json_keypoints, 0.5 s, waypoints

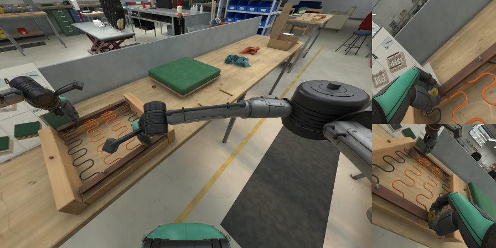R 420 149 81, 2 2 -100, 76 65 3, 16, tips 13 32 124, 23 64 125, 6 61 124, -10 41 57, -21 40 52. L 546 489 82, 0 3 -100, -76 -65 -2, 16, tips 16 -32 124, 23 -62 125, 6 -64 125, -10 -41 58, -22 -41 52. Base. Head 0 38. Camera 154 0 465, 68 0 -73, 0 -100 0
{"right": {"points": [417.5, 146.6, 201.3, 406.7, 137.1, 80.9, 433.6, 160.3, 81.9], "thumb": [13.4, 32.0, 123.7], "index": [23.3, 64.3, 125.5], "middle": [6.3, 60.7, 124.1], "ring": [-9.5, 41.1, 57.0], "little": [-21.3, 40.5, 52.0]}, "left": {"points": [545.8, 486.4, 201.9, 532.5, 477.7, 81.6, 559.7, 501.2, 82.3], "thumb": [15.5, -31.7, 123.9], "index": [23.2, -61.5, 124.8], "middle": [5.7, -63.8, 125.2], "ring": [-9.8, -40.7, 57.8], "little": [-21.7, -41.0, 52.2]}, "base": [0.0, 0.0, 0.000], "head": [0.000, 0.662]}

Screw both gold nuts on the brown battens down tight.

{"right": {"points": [415.4, 152.3, 202.0, 408.9, 151.9, 81.7, 430.0, 149.2, 82.4], "thumb": [18.3, 49.9, 117.7], "index": [22.2, 54.4, 122.5], "middle": [6.0, 54.8, 121.7], "ring": [-10.4, 42.8, 55.8], "little": [-21.1, 41.0, 51.5]}, "left": {"points": [542.7, 490.1, 202.3, 534.0, 490.9, 82.1, 555.6, 488.7, 82.5], "thumb": [16.2, -50.6, 117.2], "index": [22.3, -52.6, 121.7], "middle": [5.6, -53.6, 121.1], "ring": [-10.3, -42.4, 55.7], "little": [-21.4, -41.0, 52.1]}, "head": [-0.015, 0.662]}
